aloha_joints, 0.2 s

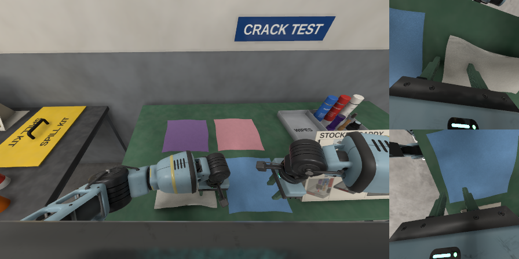R joints 96 64 -113 131 -109 71 -20, 306 -278 121, 1 0 -100, 100 1 1, 39. L joints 57 1 -83 83 48 -92 82, 338 -65 13, 0 3 -100, -5 100 3, 65. Torso joints 513. Base. Head 0 46. Camera 98 1 640, 70 0 -72, 0 -100 0
[1.001, 0.016, -1.446, 1.457, 0.841, -1.607, 1.436, 0.59, 1.670, 1.120, -1.976, 2.281, -1.904, 1.242, -0.357, 0.36, 0.513, 0.000, 0.000, 0.000, 0.002, 0.799]

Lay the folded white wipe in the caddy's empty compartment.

[0.999, 0.014, -1.449, 1.450, 0.838, -1.605, 1.435, 0.57, 1.672, 1.122, -1.975, 2.281, -1.904, 1.242, -0.359, 0.36, 0.513, 0.000, 0.000, 0.000, 0.000, 0.799]
